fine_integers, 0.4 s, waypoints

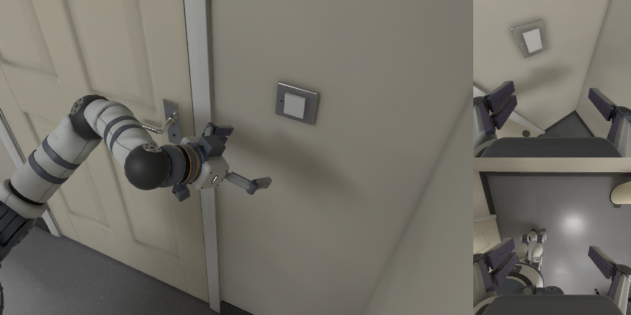R 345 -220 1127, 0 0 -100, 0 -100 0, 120. L 467 474 1175, 37 79 -49, 87 -48 -11, 120. Camera 695 -58 1788, -29 62 -73, 90 43 1
34466,-22022,112703,-31415,-1,-14,11995,46727,47353,117504,-20146,-10986,-10831,12000

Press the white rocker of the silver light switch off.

34459,-22019,112704,-31416,0,-3,12000,49057,52271,118463,-17005,-12276,-12385,12000
